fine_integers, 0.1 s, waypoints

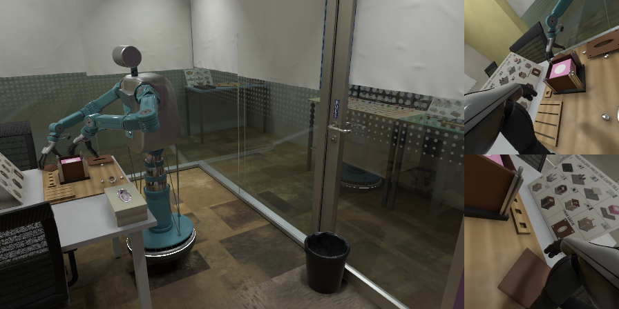R 577 -222 788, -6 -5 -100, 81 58 -8, 96, tips 15 -21 118, 21 114 119, 4 115 120. L 419 252 951, 0 0 -100, -70 71 0, 96, tips 15 29 113, 22 -122 114, 4 -123 115. Base. Camera 530 2005 1517, -45 -82 -34, -87 49 -2
57678,-22185,78803,-14194,-27634,1102,9600,1526,-2089,11797,2102,11445,11859,424,11544,11980,41877,25159,95080,11973,-29045,28,9600,1543,2916,11292,2156,-12202,11360,376,-12273,11482,0,0,0

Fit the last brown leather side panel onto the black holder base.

57323,-21979,78904,-14165,-27604,1199,9600,1555,-2084,11726,2097,11450,11854,431,11549,11974,41902,25089,95069,11974,-29046,29,9600,1451,2820,11390,2146,-12262,11372,382,-12274,11477,-40,28,3
